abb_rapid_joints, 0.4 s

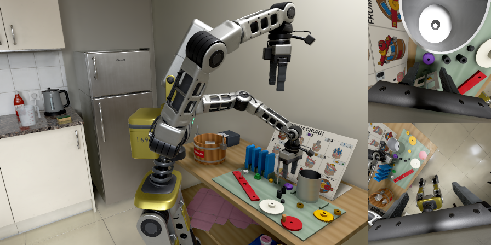R joints 158 11 -130 65 -25 106 -141, 392 -100 575, 0 0 -100, 0 -100 0, 110. L joints 93 25 -124 62 -71 63 -19, 557 213 89, -1 0 -100, -78 -63 0, 52. Torso joints 464. Base. Camera 205 -955 712, -13 95 -30, 99 12 -2
T_ROB_R: MoveAbsJ [157.7,10.9,-130.3,65.2,-24.8,106.2,-141.2], vmax, fine, tool0;
T_ROB_R: g_MoveTo 110.0;
T_ROB_L: MoveAbsJ [93.2,25.1,-123.9,62.3,-70.6,63.4,-19.4], vmax, fine, tool0;
T_ROB_L: g_MoveTo 51.8;
Set_torso [464.3];
Set_base [0.0,0.0,0.0];

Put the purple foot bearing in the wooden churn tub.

T_ROB_L: MoveAbsJ [88.9,23.1,-124.0,57.5,-71.0,60.9,-18.7], vmax, fine, tool0;
